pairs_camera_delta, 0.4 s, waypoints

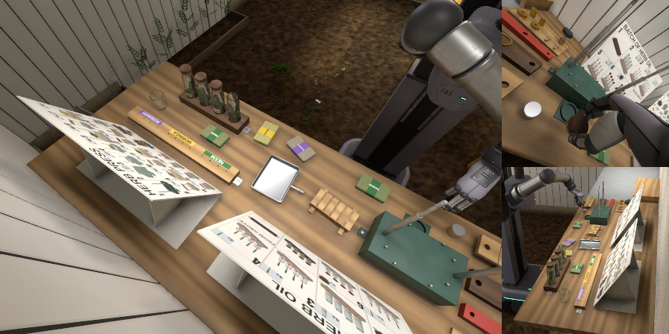R 491 84 590, 0 49 87, -77 55 -31, 28, tips 12 18 104, 21 59 105, 6 59 105, -9 35 49. Base. Camera 652, 0 -49 -87

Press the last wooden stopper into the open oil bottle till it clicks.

position x=-96 y=-60 z=+7 rotation rx=+0.3 ry=+0.9 rz=+1.6 grip=-15 thumb thumb_x=+2 thumb_y=+21 thumb_z=-5 index index_x=-2 index_y=-11 index_z=-3 middle middle_x=-1 middle_y=-10 middle_z=-4 ring ring_x=+0 ring_y=+1 ring_z=-2
